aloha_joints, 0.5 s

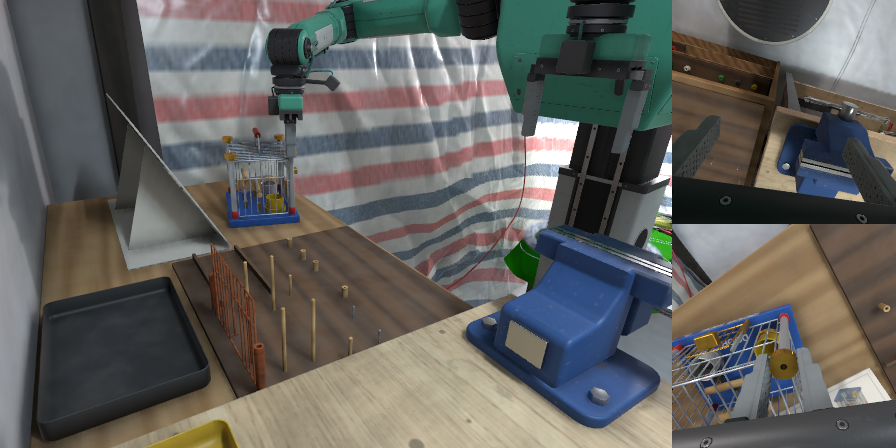R joints 63 83 -76 121 -100 81 -114, 435 -437 168, 0 0 -100, 47 88 0, 24. L joints 86 34 -81 142 -87 97 -72, 323 100 283, 0 0 -100, 0 100 0, 110. Torso joints 749. Base. Camera 911 373 387, -55 -74 -39, -81 59 2
[1.496, 0.592, -1.413, 2.474, -1.519, 1.692, -1.262, 1.00, 1.091, 1.449, -1.320, 2.108, -1.738, 1.407, -1.985, 0.21, 0.749, 0.000, 0.000, 0.000]

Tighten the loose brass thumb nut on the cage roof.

[1.494, 0.594, -1.415, 2.474, -1.523, 1.691, -1.264, 1.00, 1.083, 1.448, -1.314, 2.108, -1.739, 1.404, -0.793, 0.14, 0.750, 0.000, 0.000, 0.000]
